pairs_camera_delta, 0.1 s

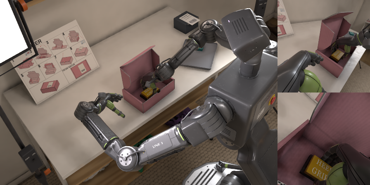R 55 -10 1655, 6 68 73, -69 -50 53, 48, tips 15 13 125, 21 76 125, 4 77 125, -12 76 122, -27 72 109. L -81 64 1478, 78 35 51, 14 70 -70, 96, tips 16 12 123, 21 -106 124, 4 -106 126, -13 -107 122, -28 -104 102. Base. Camera 2017, -9 -69 -72

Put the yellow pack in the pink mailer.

R: position x=+0 y=+0 z=+0 grip=+11 thumb thumb_x=+0 thumb_y=-6 thumb_z=+0 index index_x=+0 index_y=+8 index_z=+0 middle middle_x=+0 middle_y=+8 middle_z=+0 ring ring_x=+0 ring_y=+9 ring_z=+0 little little_x=+0 little_y=+15 little_z=+0 | L: position x=+0 y=+0 z=+0 thumb thumb_x=+0 thumb_y=+0 thumb_z=+0 index index_x=+0 index_y=+0 index_z=+0 middle middle_x=+0 middle_y=+1 middle_z=+0 ring ring_x=+0 ring_y=-1 ring_z=+0 little little_x=+0 little_y=+0 little_z=+0 | base forward=+0 left=+0 turn_left=+0.0
